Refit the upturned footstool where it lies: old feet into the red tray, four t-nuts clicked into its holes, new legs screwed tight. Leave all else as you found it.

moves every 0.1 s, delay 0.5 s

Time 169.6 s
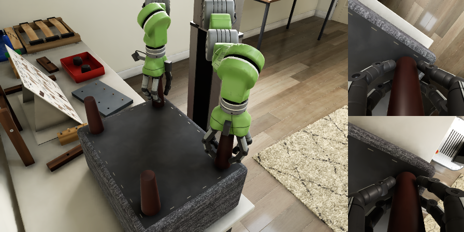C539 R486628434500600500526500596032t518476646i518524647m482524646r482476646e484576511 L533628367500600500598500482033t519524646i518476647m482476646r482524646e537588442

R500499502499438500500t500502501i500496500m500498501r500502501 L501498502500438500500t500497500i500503500m500502500r500497500
R500498502500437499500t500504501i500494500m500496501r500504501e500494499 L500498502500437500500t500496500i500505500m500504500r500495500e500498498
R500500503500438500500t500504500m500496500r500504500 L500500503500438500500t500496500
R500499502500437500500t500506500i500499500m500494500r500506500e500499499 L500499502500438500500t500496500i500505500m500504500r500495500e500499499
R500500502500449500500t500506500m500499500r500501500 L501499502500449500500t500496500i500499500m500504500r500500501
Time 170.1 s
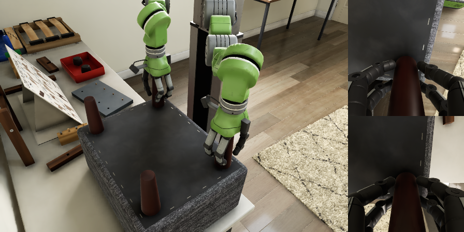C539 R486628434500600501424500566032t518476646i518524647m482524646r482476646e485572512 L533629367500600500559500581033t519524646i518476647m482476646r482524646e537591441

R500498502500492500500t500505498i500490497m500493498r500507498e500490498 L501498502500492500500t500496499i500507498m500506498r500494498e500501499
R500499502500536500500t500511495i500478492m500481493r500519492 L501499502500536500500t500489496i500518493m500516494r500482493
R500499502500558500500t500514493i500477490m500477490r500522490 L500499502499558500500t500482492i500529487m500525489r500472487
R500499502500563500500t499515493i500476489m500476489r500524489 L500498502499563500500t499481491i500528486m500525488r500472486
R501498502500563500500t499516493i500475488m500474488r500527488 L500498502500563500500t499482492i500527487
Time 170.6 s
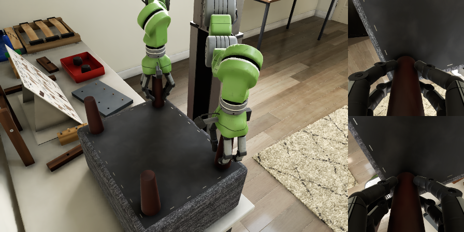C539 R486628435500600500408500461024t519481647i518521647m482520647r482480647e484570512 L533628367500600500454500589024t519520647i518480647m482479646r482519647e537591440

R501498502500563500500t499517492i500472486m500472486r500529486 L500498502500563500500
R501498502499563500500 L500498502500562500500r500473487
R501498502499563500500 L500498503500563500500
R501498502500563500500 L500498503500563500500
R501498502500562500500 L500498503500562500500
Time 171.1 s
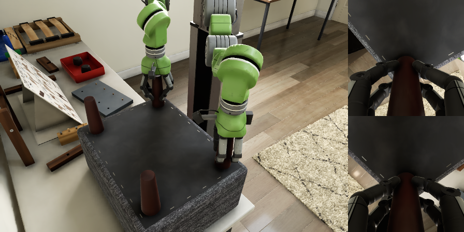C539 R486629434500600501405500530017t519484645i518517646m482518646r482481646e484572512 L533629367500600500523500597019t519517645i518482646m482483645r482517646e537590441

R501498502500562500500 L501498503500562500500
R501498502500563500500 L501498503500562500500
R501498501500563500500 L501498503500563500500
R501498501500562501500 L501498503500563500500
R501498501500563501500 L501498503500563500500
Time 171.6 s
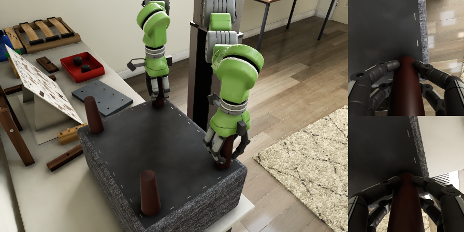C539 R485629435500600500487500599016t519485645i518517646m482518646r482482646e484576512 L533629367500600500598500521019t519517645i518482646m482483645r482517646e537587442

R501498501499563500500 L501498502500562500500
R501498501499563500500 L501498502500562500500
R500498501500562500500 L501498503500563500500
R500498501500562500500 L501498502500563500500
R500498501500563500500 L501498502500562500500
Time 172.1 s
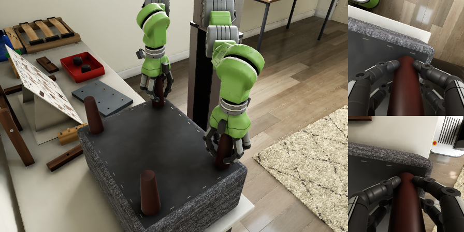C539 R486629435500600501583500555016t519485645i518517646m482518646r482482646e484578511 L533629367500600500562500421019t519517646i518482646m482483645r482517646e537583443

R500498501500563501500e500499497 L501498502499562500500e500479501
R500498501500563500500 L501498502499563500500
R500498501500562500500 L501498502500562500500e500488499
R500498502500562500500t499511496i501480492m501480492r501521492 L501498502500562500500t499488495i501520492m501517493r501480492
R500498502500562500500t500503499i500494498m500494498r500506498e500500498 L501498502500562500500t500496499i500506498m500505498r500494498e500499498
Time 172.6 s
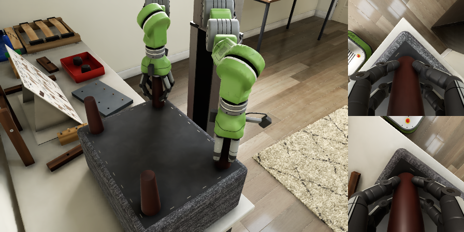C539 R486629435500600500586500449016t519485645i518517646m482518646r482482646e484580511 L533629367500600501456500410019t519517646i518482646m482483645r482517646e537578444

R500498502500557500500t500499500i500501500m500501500r500499500 L501498502500557500500t500501500i500499500m500499500r500501500
R500498502500535500500t500499500m500501500 L501498502500536500500t500501500i500499500m500499500r500501500
R500499502500514500500t500499500i500502500m500501500r500499500 Lt500502500i500499500m500498500r500501500
Rt500498500i500502500m500501500r500499500 Lt500502500i500498500m500498500r500501500
Rt500497499i500503499m500503499r500497499 Lt500502500m500497500r500502500
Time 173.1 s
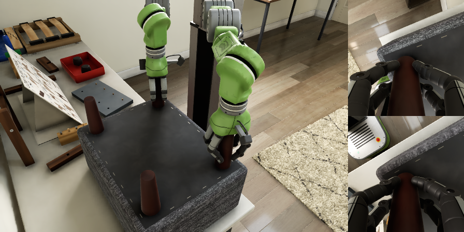C539 R486629434500600500491500400017t520484646i518517646m482518646r482481646e484581511 L533629367500600500400500501019t519517646i518482646m482483645r482517646e537572445

Li500498500m500498500
R501499503500497500500i500502500 L500499502500497500500m500499500
R500499503499477500500t499499500i500502500m500500501r500499500 L500499502500478500500
R500499502499454500500t499498501i500502501m500500501r500500501 L500499502500454500500
R500499502500441500500m500500501 L500499502499441500500t499501500r500501500
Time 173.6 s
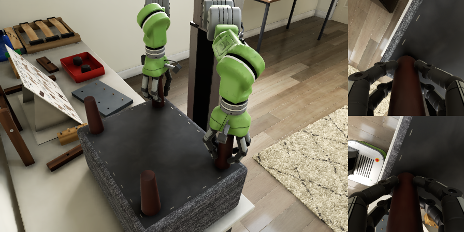C539 R486629434501600500450501413023t520481646i518520646m482521646r482478647e484581510 L533629367500600500409500542026t520521646i518479646m482480646r482521646e537571445

R501499502500438501500 L500498502499438500500i500499500m500499500
R501499502500437500500t500499501i500501500m500501500 L500499502500437500500t499501500m500498501r500501500
R500499502500437500500 L501499501500437500500t500501500r500501500
R500499502500438500500 L500499501500438500500
R500499502500438500500 L500499502500438500500r500501500
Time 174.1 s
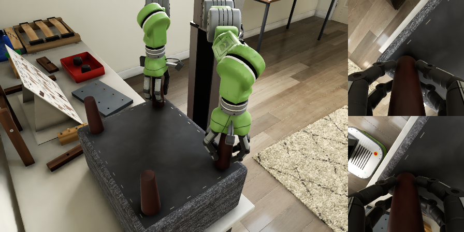C539 R486629434500600500491500400030t519478646i518523646m482523646r482476646e484581511 L533629367500600500400500500028t520522646i518477646m482478646r482522646e537574444

R500498502500438500500 L500498502500438500500t500501500
R500498503500438500500 L500498502500438500500
R500499503500437500500 L500498502500438500500
R500500502500437500500 L500499502500437500500
R500499502500438500500 L501499501500438500500
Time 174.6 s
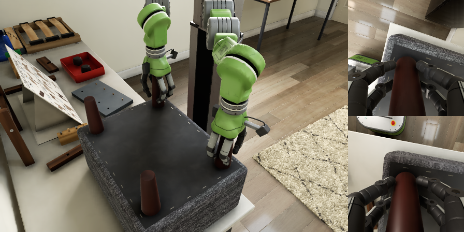C539 R486629434500600500586500449032t519476647i518524646m482524647r482476647e484580511 L533629367500600500456500410031t519523646i518476646m482477647r482523647e537580444

R501499502500438500500 L501499501500438500500m500499500
R501499502499437500500 L500499502500437500500
R500499502499437500500 L500499502500438500500
R500498502500438500500 L500498502500438500500
R500499502500438500500 L500499502500437500500
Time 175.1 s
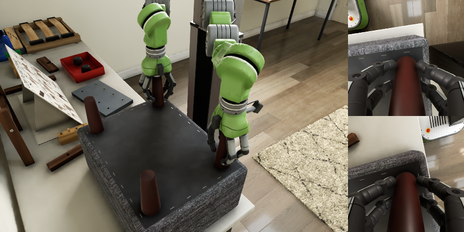C539 R486629434500600500583500555032t519476647i518524646m482524647r482476647e484578511 L533629367500600500562500422032t519524646i518476646m482476647r482524647e537585443

R500499502500438500500 L500499502500438500500
R500499502500437500500 L501499502500438500500
R500498502500437500500 L501498501500438500500
R500499502500437500500t500503500i500498500m500498500r500502500 L501498502500438500500t500499500i500502500m500502500r500498500
R500500502500438500500t500506500i500495500m500495500r500505500 L500498502500438500500t500496500i500505500m500505500r500495500e500501497
